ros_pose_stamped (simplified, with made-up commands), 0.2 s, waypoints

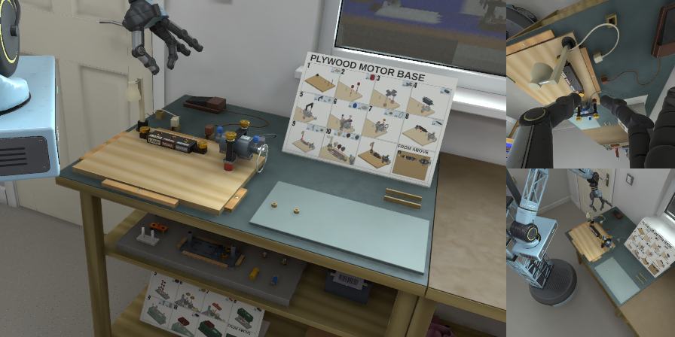R 443 562 203, 27 -35 -90, 87 49 7, 32, tips 0 -29 176, 30 125 157, 0 26 178, -30 125 157. Base. Camera 206 -774 615, 33 81 -48, 94 -33 8
pose: {position: {x: 0.4434, y: 0.5621, z: 0.2031}, orientation: {x: 0.496, y: 0.838, z: -0.082, w: 0.213}}
gripper: {position: 0.0320}
thumb: {thumb_x: 0.0000, thumb_y: -0.0289, thumb_z: 0.1764}
index: {index_x: 0.0303, index_y: 0.1248, index_z: 0.1570}
middle: {middle_x: 0.0000, middle_y: 0.0264, middle_z: 0.1782}
ring: {ring_x: -0.0303, ring_y: 0.1245, ring_z: 0.1570}
base: {forward: 0.0000, left: 0.0000, turn_left: 0.000}

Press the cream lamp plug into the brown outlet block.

pose: {position: {x: 0.4529, y: 0.5637, z: 0.2017}, orientation: {x: 0.606, y: 0.763, z: -0.106, w: 0.198}}
gripper: {position: 0.0316}
thumb: {thumb_x: 0.0000, thumb_y: -0.0288, thumb_z: 0.1765}
index: {index_x: 0.0303, index_y: 0.1246, index_z: 0.1569}
middle: {middle_x: 0.0000, middle_y: 0.0264, middle_z: 0.1776}
ring: {ring_x: -0.0303, ring_y: 0.1240, ring_z: 0.1566}
